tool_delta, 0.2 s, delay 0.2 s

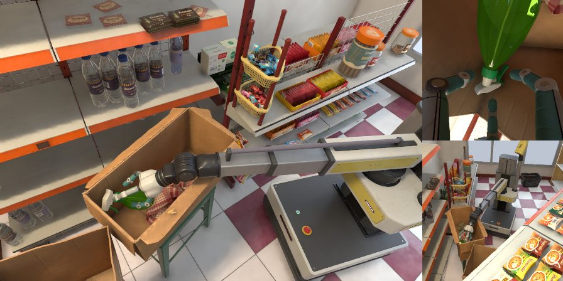R -216 839 410, -80 59 -13, 18 2 -98, 70, tips 0 -43 147, 37 21 147, -37 21 147. Camera 1508, 7 78 62, 100 -9 0

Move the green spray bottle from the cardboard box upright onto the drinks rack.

R511504531500516499501t500500500i500500499m500500499
